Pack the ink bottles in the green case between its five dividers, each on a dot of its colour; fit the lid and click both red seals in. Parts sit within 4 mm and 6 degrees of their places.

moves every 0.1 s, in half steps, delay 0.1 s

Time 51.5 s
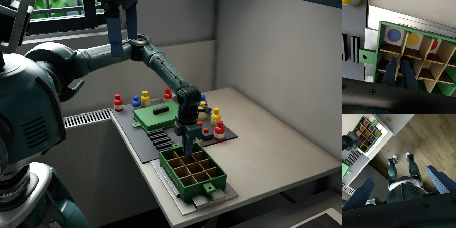C529 R479550409500600501486501401110e428521360 L516663475499600500540500408013e471588533

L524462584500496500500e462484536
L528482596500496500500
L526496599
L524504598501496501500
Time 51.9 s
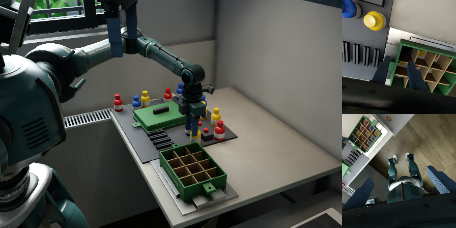C529 R479550409500600501487501401110e428522360 L522656497499600500542500409036e463587541

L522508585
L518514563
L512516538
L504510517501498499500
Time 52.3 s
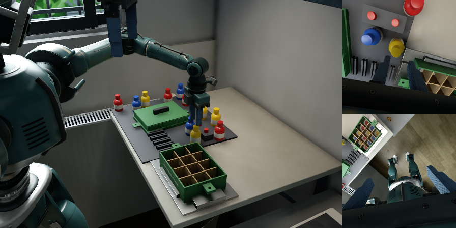C529 R479550409500600501487501401110e428522360 L526658510498600500543501410036e460589543

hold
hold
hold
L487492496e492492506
